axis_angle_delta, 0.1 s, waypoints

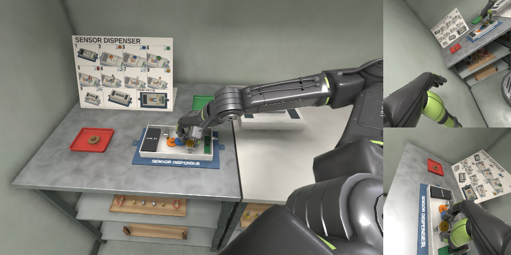R 410 -277 878, 0 0 -100, 96 27 0, 28, tips 14 26 125, 24 68 125, 6 69 126, -10 42 56, -22 41 51. L 267 414 1075, 0 0 -100, -85 53 0, 96, tips 15 12 123, 21 -106 124, 4 -106 125, -13 -107 122, -28 -104 102. Base. Head -36 45. Camera 85 -48 1342, 57 -41 -71, -59 -81 0

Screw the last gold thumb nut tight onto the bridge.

right position: 0.2 -0.1 0.0; rotation: 0.00 -0.01 1.00 31.2; gripper: 2.9; thumb: 0.0 -0.1 0.0; index: 0.0 0.0 0.0; middle: 0.0 0.0 0.0; ring: 0.0 -0.2 0.8; little: 0.1 -0.2 0.8
left position: 0.1 0.0 0.0; rotation: 0.29 -0.49 0.82 0.5
base: 0.0 0.0 0.0
head: 0.1 0.0
